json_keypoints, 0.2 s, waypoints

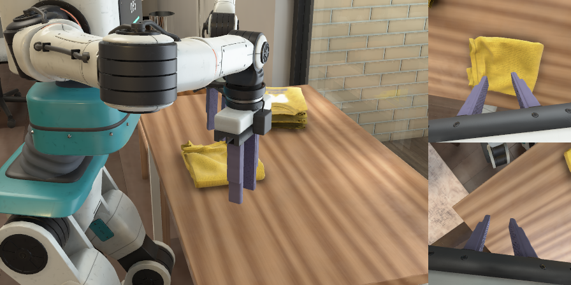R 370 -202 143, 0 0 -100, 43 90 0, 43. L 306 154 101, -4 6 -100, 56 -82 -8, 52. Base. Camera 373 -1053 638, -6 90 -43, 100 6 0
{"right": {"points": [369.7, -202.5, 262.9, 356.2, -230.6, 142.7, 383.5, -173.4, 143.0]}, "left": {"points": [311.5, 146.6, 220.8, 326.7, 124.5, 98.3, 285.9, 184.0, 103.9]}, "base": [0.0, 0.0, 0.000]}

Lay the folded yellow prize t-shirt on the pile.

{"right": {"points": [369.8, -202.2, 262.9, 356.1, -230.4, 142.8, 383.4, -173.2, 143.0]}, "left": {"points": [311.2, 146.9, 220.8, 326.6, 124.6, 98.4, 285.8, 184.1, 103.9]}, "base": [0.0, 0.0, -0.105]}
